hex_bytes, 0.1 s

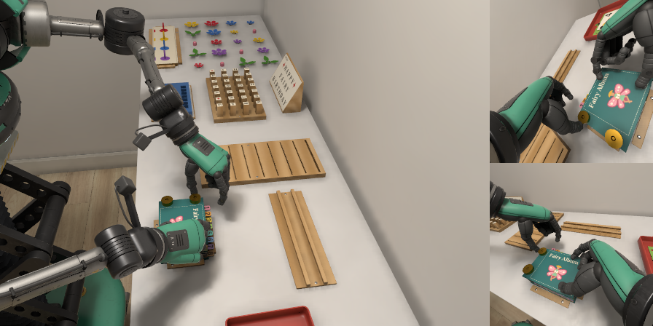R -110 659 607, -15 74 66, 97 0 22, 38, tips 18 11 125, 16 84 125, 6 44 72, -10 41 65, -22 39 58. L -64 655 711, 2 100 -2, -90 3 44, 36, tips 13 -8 125, 15 -75 125, 7 -44 74, -10 -41 65, -22 -39 59. Base. Camera 719, 1 62 78, 100 -2 0

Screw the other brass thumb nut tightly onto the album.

8008008008008008009B38008008008008008008008008008008008008008008008147E27F9800800800C7A8047E88018008008008008008008008008008008008007FF804803
